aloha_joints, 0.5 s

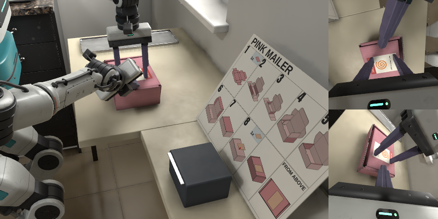R joints 82 69 -101 120 91 -21 -60, 480 -124 82, 43 70 -57, 81 -2 58, 0. L joints 87 -3 -84 68 83 -94 -21, 486 -67 81, 3 0 -100, -100 2 -3, 72. Torso joints 267. Base. Camera 337 -970 607, 22 78 -59, 96 -27 1
[1.519, -0.045, -1.466, 1.185, 1.453, -1.639, -0.371, 0.56, 1.427, 1.199, -1.757, 2.089, 1.582, -0.371, -1.052, 0.00, 0.267, 0.000, 0.000, 0.000]

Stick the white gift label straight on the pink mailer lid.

[1.507, 0.033, -1.480, 1.261, 1.457, -1.625, -0.371, 0.56, 1.425, 1.188, -1.764, 2.078, 1.567, -0.382, -1.037, 0.00, 0.265, 0.000, 0.000, 0.000]
